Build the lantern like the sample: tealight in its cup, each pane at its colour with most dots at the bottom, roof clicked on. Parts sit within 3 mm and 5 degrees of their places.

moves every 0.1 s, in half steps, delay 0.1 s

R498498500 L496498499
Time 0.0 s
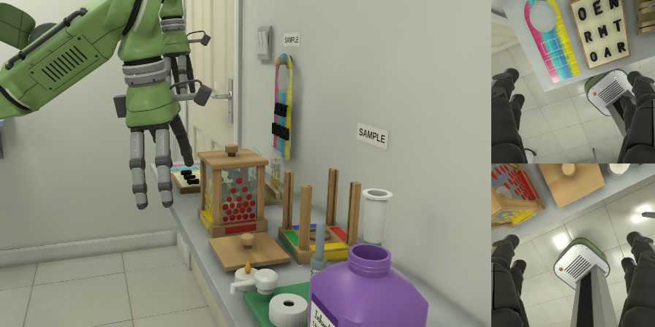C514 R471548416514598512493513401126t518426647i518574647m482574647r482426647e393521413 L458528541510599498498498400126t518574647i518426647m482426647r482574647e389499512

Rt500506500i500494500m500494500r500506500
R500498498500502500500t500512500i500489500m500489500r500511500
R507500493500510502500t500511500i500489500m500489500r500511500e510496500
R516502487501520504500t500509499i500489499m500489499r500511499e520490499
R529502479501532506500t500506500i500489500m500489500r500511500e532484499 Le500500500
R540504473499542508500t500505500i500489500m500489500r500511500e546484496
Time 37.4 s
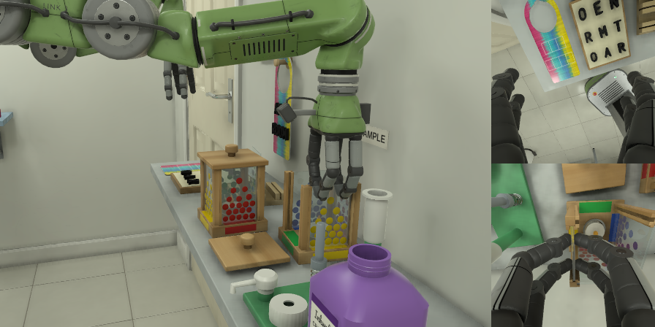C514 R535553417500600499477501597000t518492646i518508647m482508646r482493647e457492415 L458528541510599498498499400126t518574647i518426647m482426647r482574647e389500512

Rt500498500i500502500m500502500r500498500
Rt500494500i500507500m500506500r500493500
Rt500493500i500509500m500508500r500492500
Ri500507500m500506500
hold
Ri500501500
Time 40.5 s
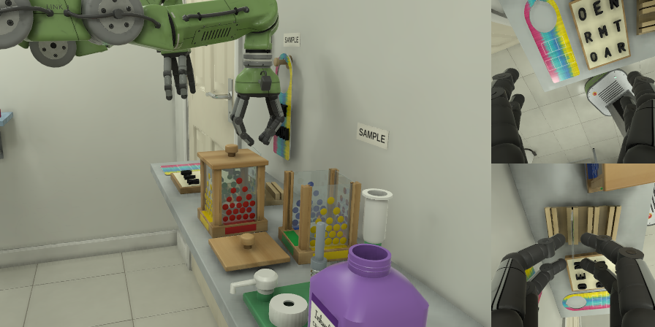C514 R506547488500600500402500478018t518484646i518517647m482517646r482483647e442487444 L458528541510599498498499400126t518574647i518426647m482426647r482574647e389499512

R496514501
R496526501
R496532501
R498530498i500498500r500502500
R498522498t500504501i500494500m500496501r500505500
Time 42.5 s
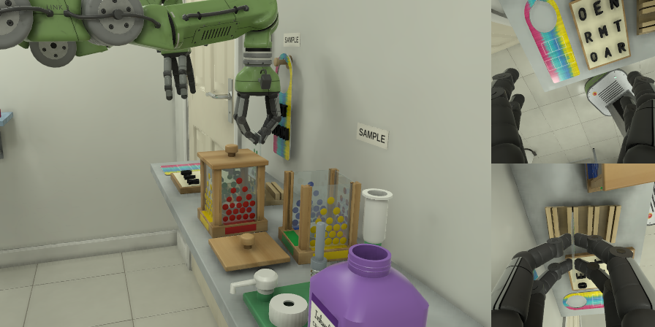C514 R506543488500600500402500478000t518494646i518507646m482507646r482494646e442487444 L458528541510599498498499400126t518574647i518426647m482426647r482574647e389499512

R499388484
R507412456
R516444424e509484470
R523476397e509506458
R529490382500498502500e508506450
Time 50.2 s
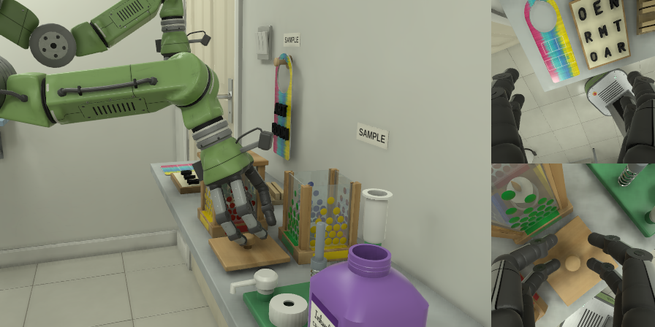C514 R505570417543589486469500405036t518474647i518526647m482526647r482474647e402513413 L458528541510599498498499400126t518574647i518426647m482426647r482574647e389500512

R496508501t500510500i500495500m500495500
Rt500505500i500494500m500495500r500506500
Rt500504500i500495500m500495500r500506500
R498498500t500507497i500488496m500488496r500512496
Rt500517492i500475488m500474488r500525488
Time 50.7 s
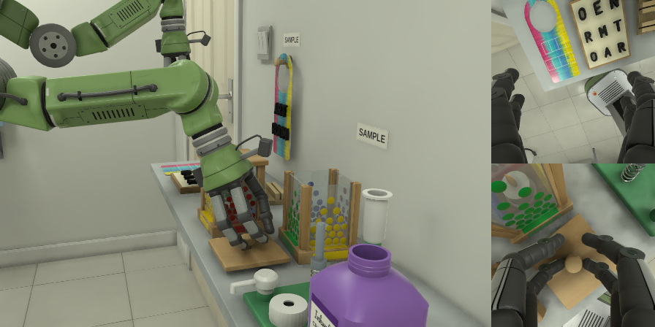C514 R505572417543589486469500405018t518484647i518517647m482518647r482482647e402514413 L458528541510599498498499400126t518574647i518426647m482426647r482574647e389500512

Rt500522488i500469482m500466481r500533481
Rt500494503i500507503m500498500r500502500
hold
Rt500491504i500512506m500498501r500502501
hold
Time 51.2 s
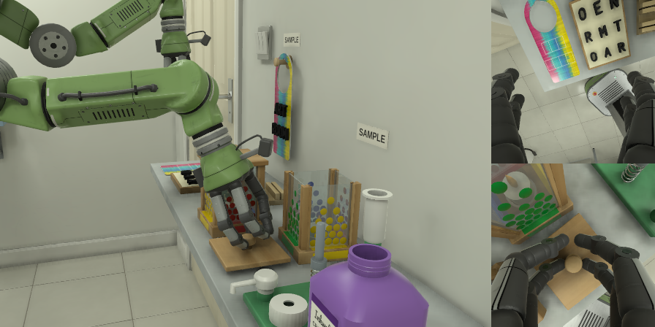C514 R505572417543589486469500405009t518486646i518512645m482518647r482482647e402514413 L458528541510599498498499400126t518574647i518426647m482426647r482574647e389500512

Rt500499501i500502501m500496500
R498496498r500504499
R498484498m500495499r500505499
R498464498
R498438500m500494498r500506498
R496414501
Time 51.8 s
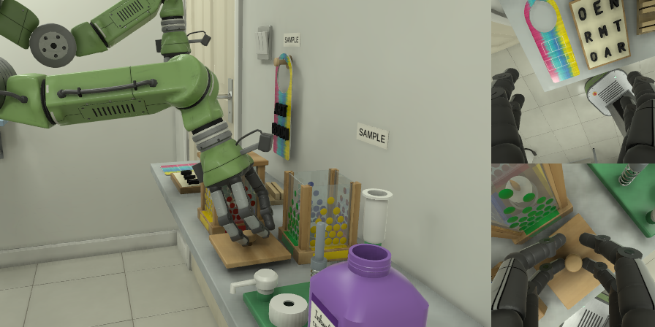C514 R506569417543589486469500405015t518484647i518516647m482518648r482482648e402513413 L458528541510599498498499400126t518574647i518426647m482426647r482574647e389500512

R496396501m500493498r500507498
R500390500m500493497r500507498
R511400504500502500500r500507498
R532418511500506500500r500507497
R552444520500510500500m500492497r500508497
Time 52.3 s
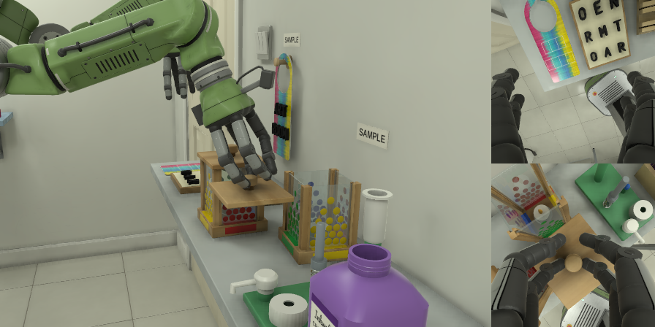C514 R506544417543589486469500405015t518484647i518515647m482517647r482482648e405507414 L458528541510599498498499400126t518574647i518426647m482426647r482574647e389500512

R565470523500512500500
R558488521500510500500m500491497r500508497
R535496512500508500500m500491496r500509496
R513496506
Rm500491496
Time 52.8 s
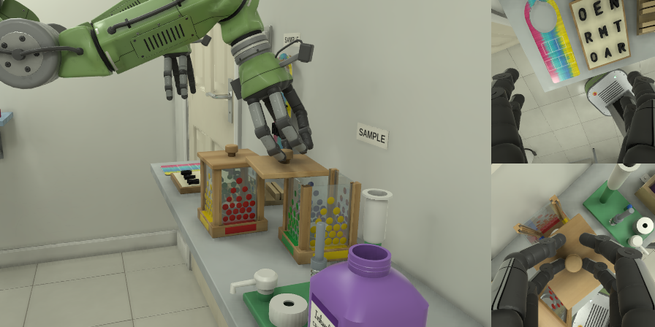C514 R520537422541589482461500408015t518484647i518515647m482517647r482483647e421502417 L459528541510599498498499400126t518574647i518426647m482426647r482574647e389500512

hold
Rm500490497r500510497
hold
hold
Rm500489497r500511497
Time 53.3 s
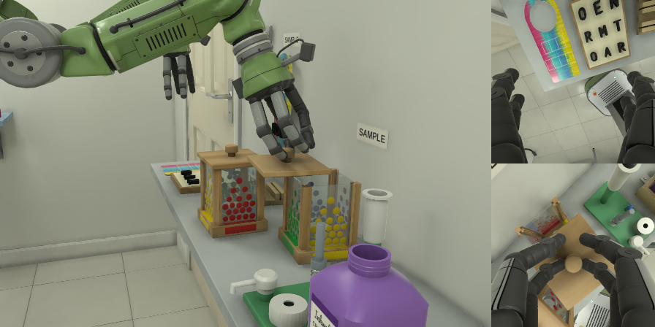C514 R521537422542589482460500408015t518484647i518515647m482517647r482483647e422502418 L458528541510599498498499400126t518574647i518426647m482426647r482574647e389500512

Rm500489496r500511496
R496496501
Rm500488496r500512496
R507498503
R519498507
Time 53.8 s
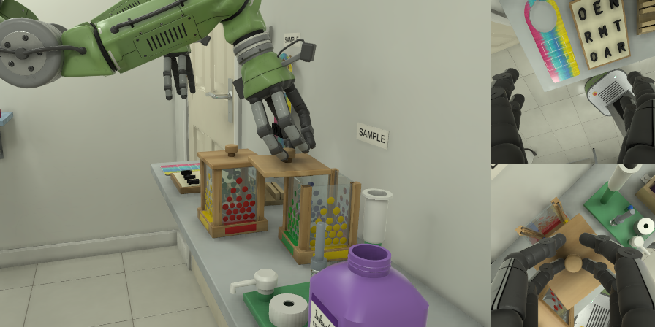C514 R521537422542589482460500408015t518484647i518515647m482517647r482483647e422502418 L458528541510599498498499400126t518574647i518426647m482426647r482574647e389500512

R541498513
R562498520m500487496r500513496
R558504519500500498500r500513495
R537510512m500487495
R513516504r500514495
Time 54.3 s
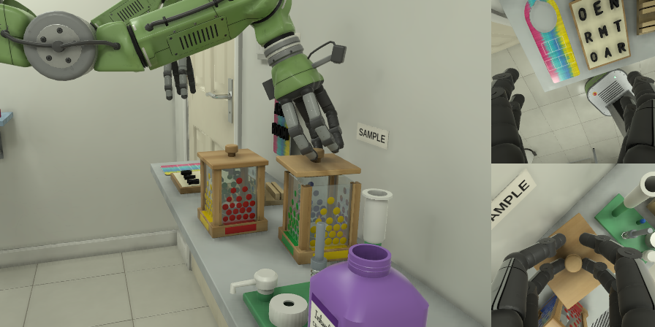C514 R534538426541589482460500408015t518484647i518515647m482517647r482483647e433499420 L458528541510599498498499400126t518574647i518426647m482426647r482574647e389500512

R500514500m500486495
R496510499
R496508499
Rr500515495
Rr500515494
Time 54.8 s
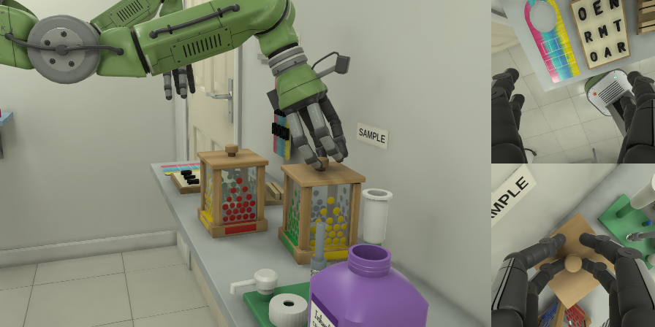C514 R535541426542589482460500408015t518484647i518515647m482517647r482483647e434501421 L458528541510599498498499400126t518574647i518426647m482426647r482574647e389500512

hold
Rm500486495r500516494
Rm500485495
R496502501m500485494
R496508501r500516493
R496516501r500517493
R496524501
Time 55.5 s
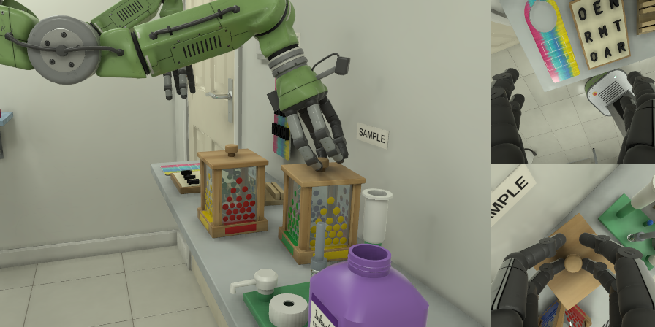C514 R535542426542589482460500408015t518484647i518515647m482517647r482483647e434501421 L458528541510599498498499400126t518574647i518426647m482426647r482574647e389500512

R496530499
R496532499
R496530499m500484495r500517494
hold
R496524499m500483495
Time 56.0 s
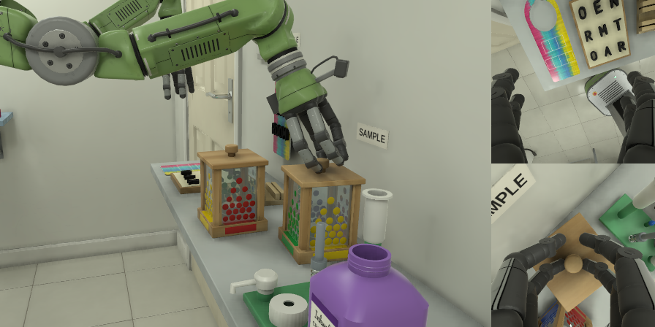C514 R535543426543588482461501408015t518484647i518515647m482517646r482483646e434502421 L457527541511599498498498400126t518574647i518426647m482426647r482574647e389499512

R496518499
R496508499r500518495
R496496499m500482495
R496492499m500482495
R496492499
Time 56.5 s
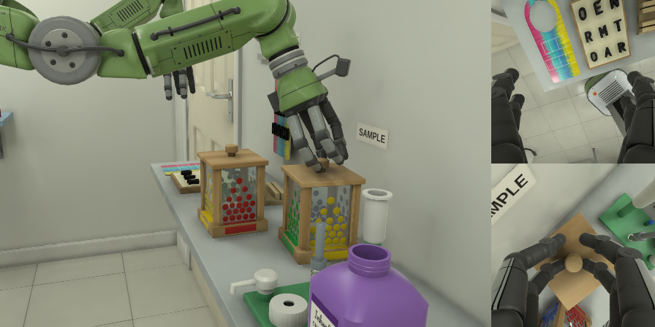C514 R535542426542589482460500408015t518484647i518515647m482517647r482484647e434501421 L458528541510599498498498400126t518574647i518426647m482426647r482574647e389500512

R496492499m500481494
Rm500481493
Rr500519493
Rr500519492
Rt500500499m500482492
R498496498t500494500i500506500m500488493r500513493
Rt500489500i500512500m500495494r500506494
Rt500489500i500512500m500498494r500503494
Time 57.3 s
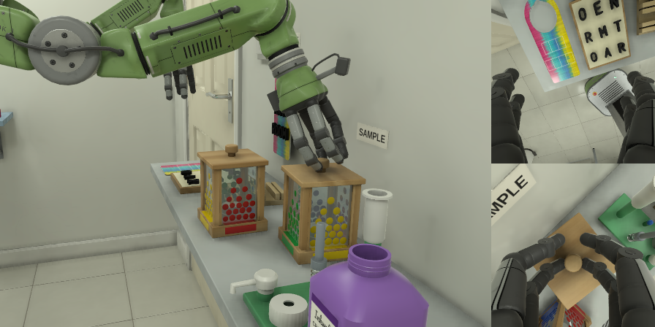C514 R535542426542589482460500408020t518481647i518518647m482517647r482483647e434501421 L458528541510599498498499400126t518574647i518426647m482426647r482574647e389500512

R496494501t500501500i500500499m500491495r500510494
R496492501t500499500i500501500m500498498r500504497
R494490501t500495500i500505500m500505500r500497499
R492476501m500508500r500494500
R488458502t500500499i500501500m500504500r500497500
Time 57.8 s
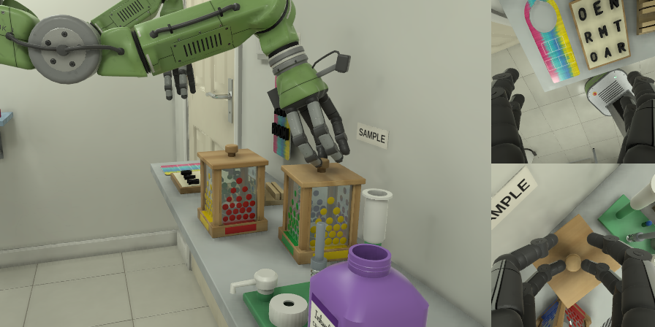C514 R535540426542589482460500408038t518473647i518527647m482518643r482482643e434501421 L458528541510599498498499400126t518574647i518426647m482426647r482574647e389500512

R477440508t500498500i500503500m500510503r500490503
R462424515t500493500i500508500m500514503r500485503e485470505
R451424521t500490500i500510500m500515502r500484503e479470506
R449430521e479480506
R460454515m500505500e489494506
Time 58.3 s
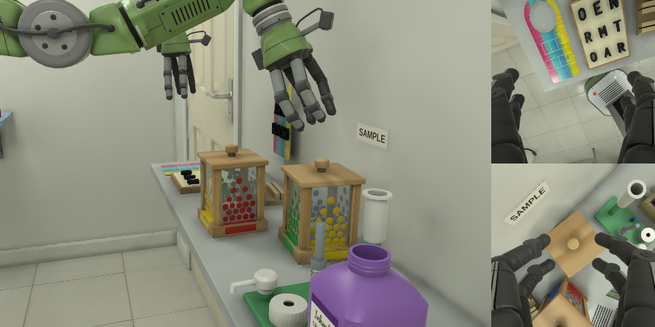C514 R527524429543589482461500408056t518464647i518536647m482535646r482465647e431495421 L458528541510599498498498400126t518574647i518426647m482426647r482574647e389499512

R477476508
R492490503
R498496500
hold
hold
